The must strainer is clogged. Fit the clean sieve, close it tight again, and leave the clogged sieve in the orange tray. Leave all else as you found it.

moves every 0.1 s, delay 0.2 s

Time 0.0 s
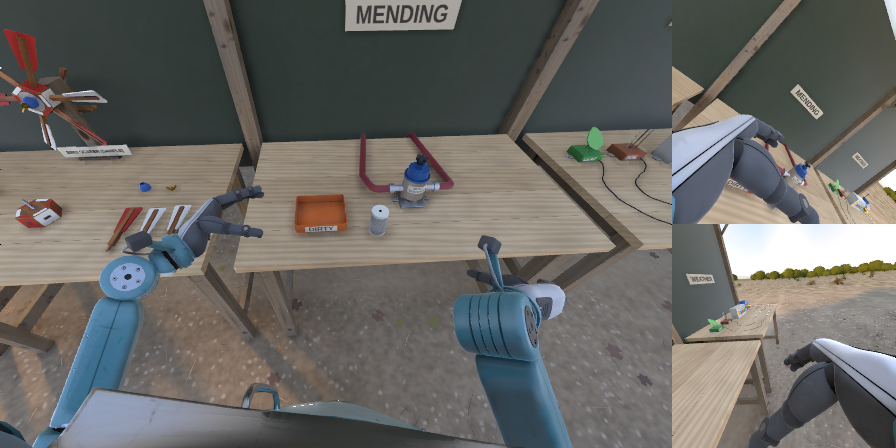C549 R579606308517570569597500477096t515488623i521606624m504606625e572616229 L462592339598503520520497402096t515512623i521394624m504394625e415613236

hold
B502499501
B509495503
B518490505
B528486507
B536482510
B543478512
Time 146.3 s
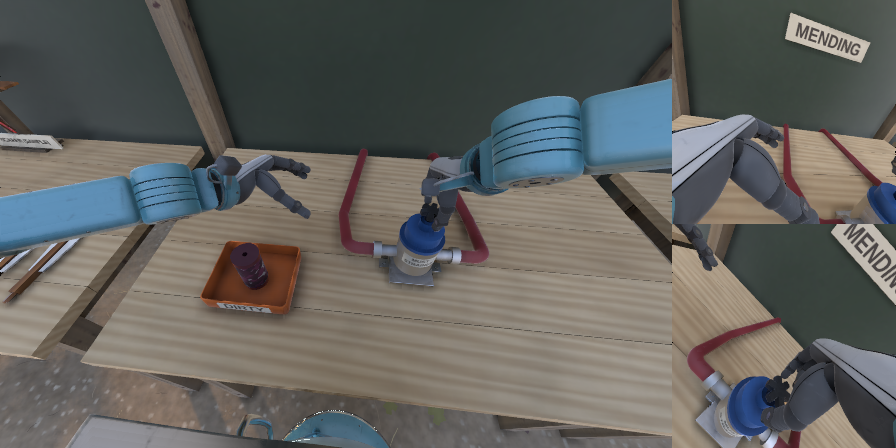C549 R544585332501600500493500600033t515514624i515579625m506544574e607510276 L485584345582557507509500400096t515512623i521394624m504394626e382557286

R500500501500464500500e512517496
R500500501500464500500e513531501
R500500501500463500500e512542506
R501500500500462500500e505544510
R501500500500458500500
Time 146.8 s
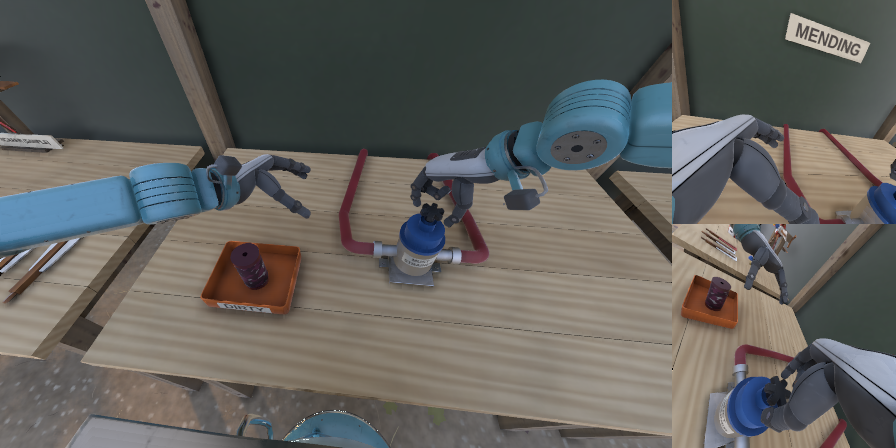C549 R544585332500600500429500570033t515514624i515579625m506544574e616519271 L485584345581557508509500400096t515512623i521394624m504394626e382557286

R500501500500452500500
R499500500500447500500
R499500500500445500500
R499500500501445500500e461506531
R500501500501445500500
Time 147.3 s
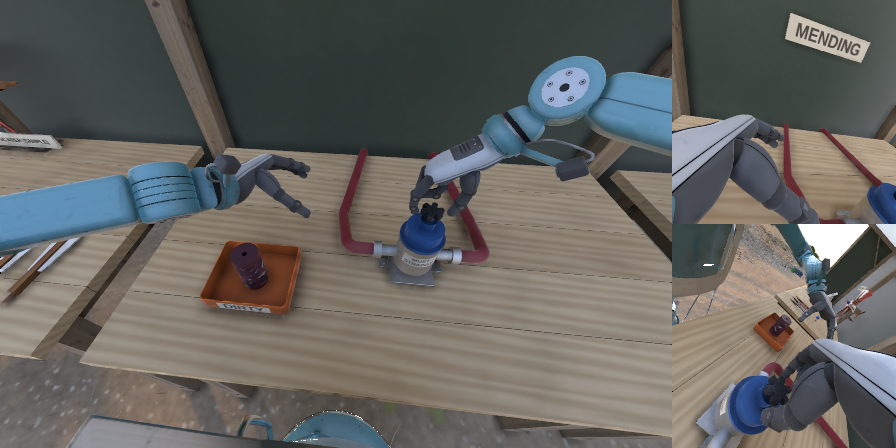C549 R545584332500600500400500498033t515514624i515579625m506544574e612535280 L485583344581558508509500400096t515512623i521394624m504394626e382557286

R500500500500445499500e451495528
R500501500500445499500
R500500501501445499500e453492519
R500500500501445499500e457483513
R500499500501459498500e469481507
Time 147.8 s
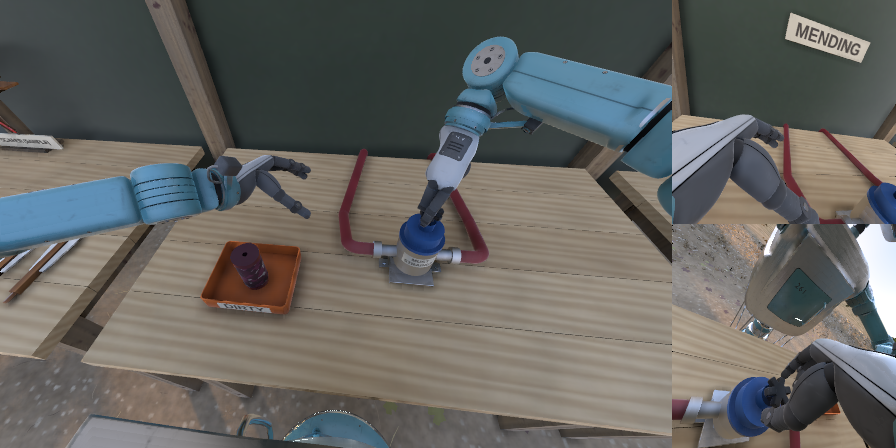C549 R545585332498600499447498415033t515514624i515579625m506544574e590537295 L485584345581558507509500400096t515512623i521394624m504394626e382557286

R500499501501480498500
hold
hold
hold
hold
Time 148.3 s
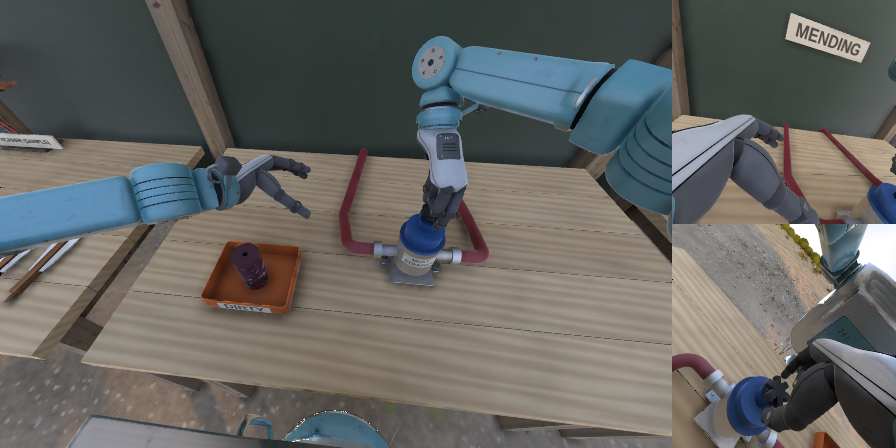C549 R544585332499600499502499400033t515514624i515579625m506544574e577532299 L485584345581557507509500400096t515512623i521394624m504394626e382557286

hold
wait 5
Rt500505500i500495500
R500500500500502500500t500511500i500490500
R500500500500504500500t501507499i501494499
R501501500500505500500t501500500i500499500
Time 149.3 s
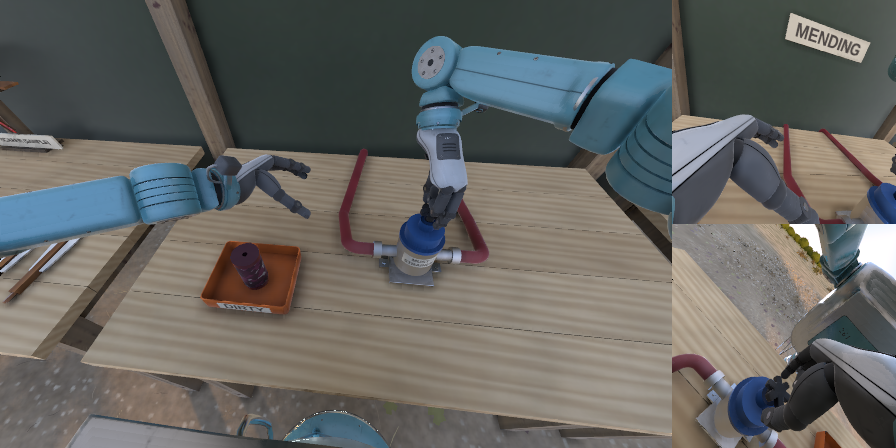C549 R544585332500600500501500400031t515515624i515578625m506544574e577532299 L485584345581557507509500400096t515512623i521394624m504394626e382557286

R500501500500508500500t500502500i500496500
R500500500500515500500t501514497i501486497m500500498
R500500500500530500500t502525493i503476493m501500497e520497493
R500500500500545500500t503523493i503478493m501500497
R501500500500553500500t503522494i502478493m500500497
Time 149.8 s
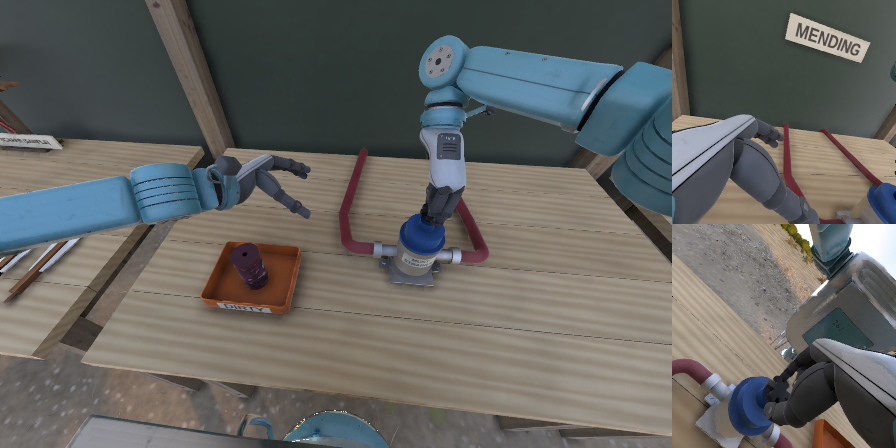C549 R545585332500600500482500402017t514524624i516569625m506544573e582532298 L485584345582557507509500400096t515512623i521394624m504394626e382557286

R501499500500554501500t503522493i502477492m500500497e548497477
R501499500500554501500t504524493i503476492m500500497
R500500500500555500500t503521494i503479494m500500497e544489469
R500500500500555500500t503518495i502482495m500500497
R501500500500554501500t503514497i502485497m500500497
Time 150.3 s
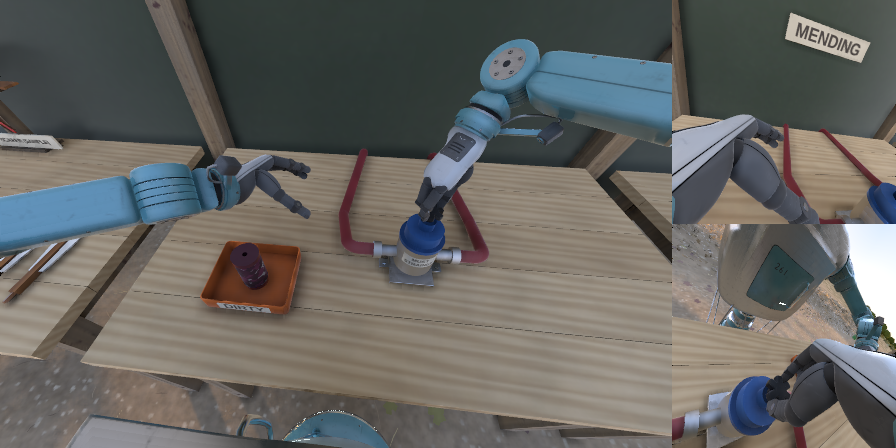C549 R545585332500600500410500456014t514526623i516567624m507544568e604530286 L485584344582557507509500400096t515512623i521394624m504394626e382557286

R501500501501552501500t502510498i501489498m500500497e523478470
R500500501501549500500t502506499i501493499m500501498
R500500500500542501500t501504500i500495499
R500500500500534501500t500503500i500496499m500500501e493465489
R501500500500530500500t500503500i500497500m500500502
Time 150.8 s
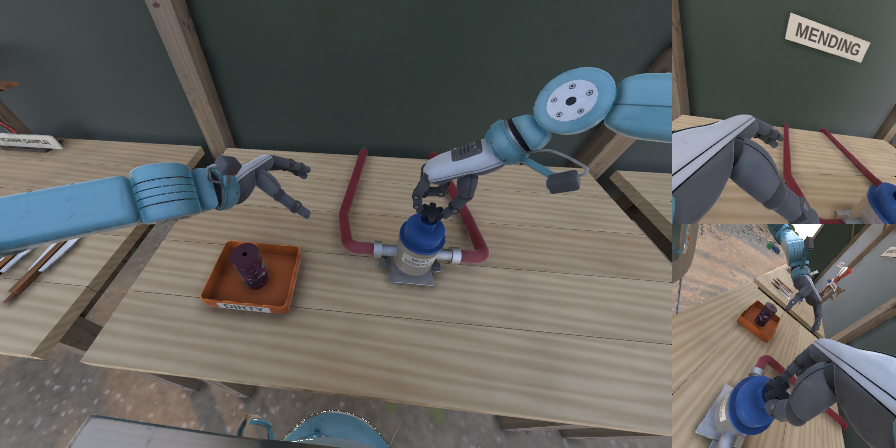C549 R545585332501600500408501538016t515525624i515568625m507544564e614520274 L485583344581557507509500400096t515512623i521394624m504394626e382557286

R501501500500529500500t500502500i500498500m500499503e484468496
R501501500499529500500m500499504e491485499
R500501500499530500500i500498499m500499504e498501503
R500501500500531500500t501501500m500500504e502513507
R500501501501534500500t501500500i500499500e503519511
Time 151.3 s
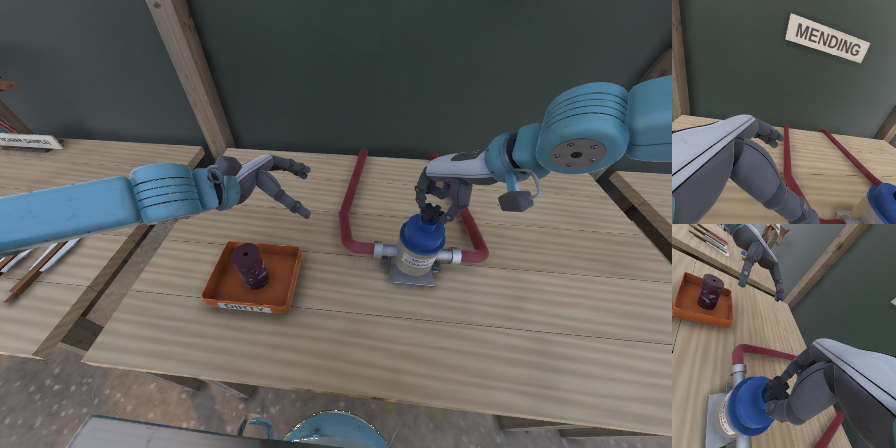C549 R545585332500600500446500584017t515525625i515569626m507543567e609506271 L485584345582557507509500400096t515512623i521394624m504394626e382557286

R501501501500543500500m500500502
R501501501500551500500m500500502
R500501501500555500500
R500501500500555500500
R500501500500555500500
